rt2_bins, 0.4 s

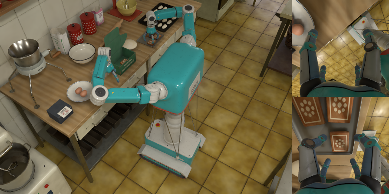R 419 -386 50, 0 1 -100, -67 74 1, 86, tips 0 -50 123, 50 0 123, 0 49 123, -49 0 123. L 398 239 168, 0 0 -100, 0 -100 0, 126, tips 0 73 123, 73 0 123, 0 -73 123, -73 0 123. Base. Camera -467 1211 1446, 33 -56 -76, -87 -49 -3

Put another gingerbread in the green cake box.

0 127 126 120 128 128 128 81 128 128 128 128 128 128 128 128 128 128 128 128 128 128 128 128 128 128 0 128 128 128 128 128 128 128 128 128 128 128 128 128 128 128
